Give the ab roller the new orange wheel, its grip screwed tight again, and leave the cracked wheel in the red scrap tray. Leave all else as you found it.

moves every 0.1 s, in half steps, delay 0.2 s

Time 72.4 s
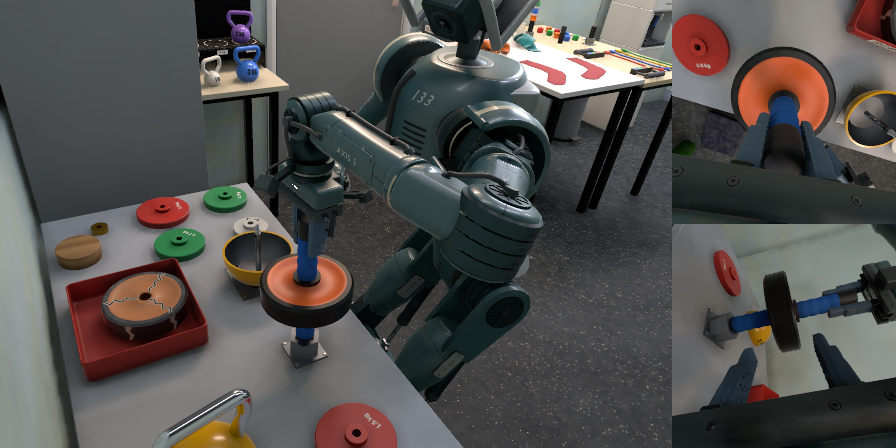C533 R499641457490499400500400501062e515647586 L494620421500600499452500588032e542571363

L497502500500574500500e500498500
L499502502500560500500
L499502502500536500500
hold
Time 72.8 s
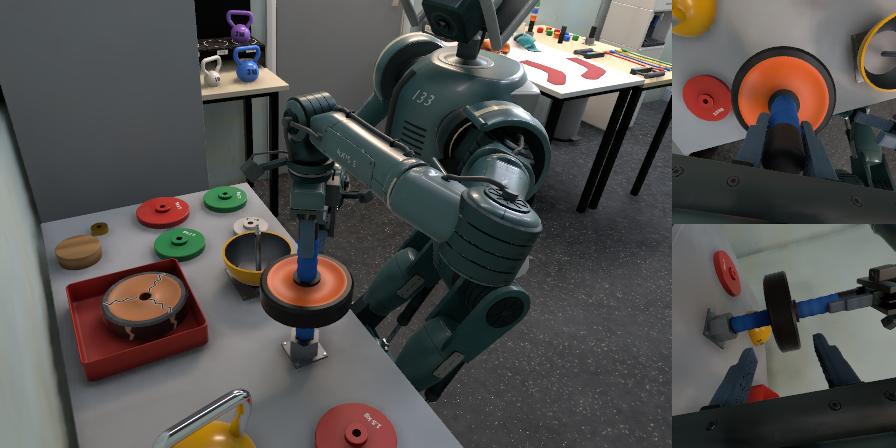C533 R499641457490499400500400501062e515647586 L494620421500600500508500600032e542572363

hold
L500500500500504500510
hold
hold
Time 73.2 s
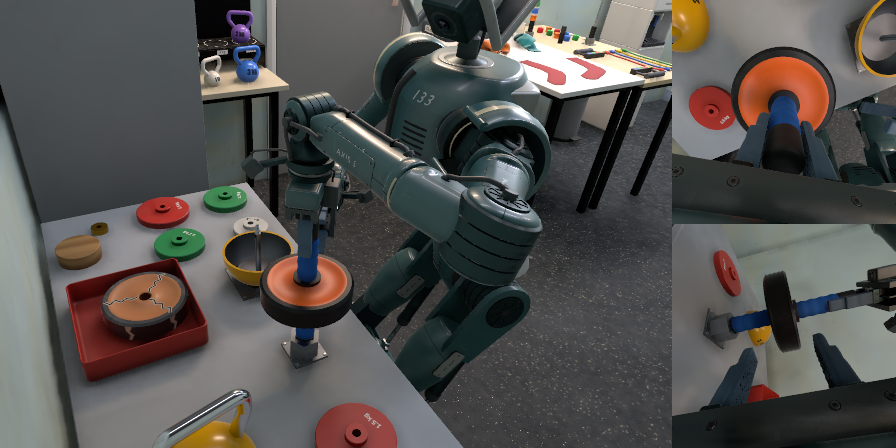C533 R499641457490499400500400501062e515647586 L494620421500600500517500598032e542572363

hold
L500498500500502500510
L500478500
L500454500500500500516
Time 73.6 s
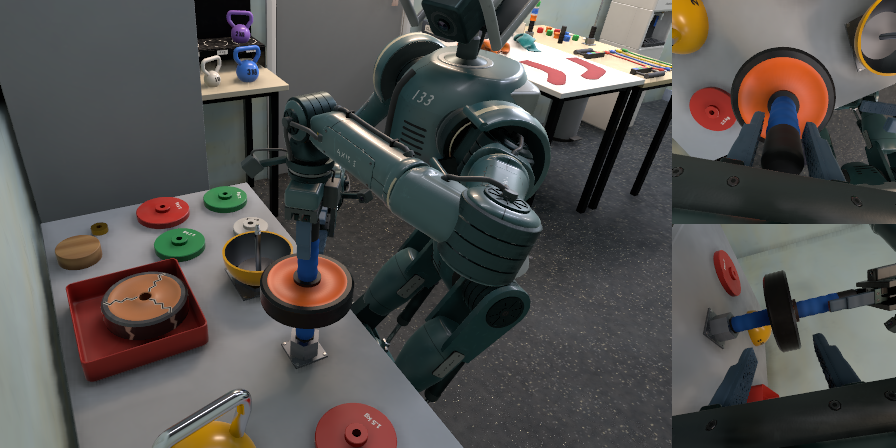C533 R499641457490499400500400501062e515647586 L494620421500600500519500598046e542572363

L499430502
L499416502500500500518
L500412500
L500416500500500500509e495462515
